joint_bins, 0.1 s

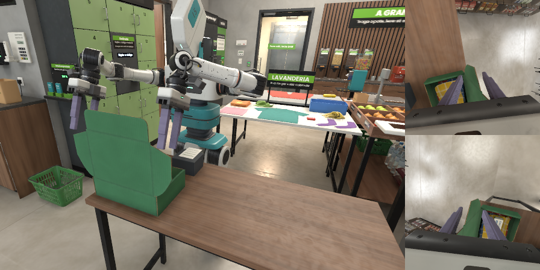R joints 100 13 -80 53 79 -87 -56, 677 -103 280, 36 4 -93, -92 -10 -37, 60. L joints 101 38 -83 75 80 -90 -47, 636 264 279, 36 5 -93, 92 10 37, 60. Torso joints 403. Base. Camera 1123 663 558, -81 -46 -36, -50 87 2

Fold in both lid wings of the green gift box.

126 126 128 123 127 130 126 119 126 127 128 125 127 130 126 120 128 128 128 128
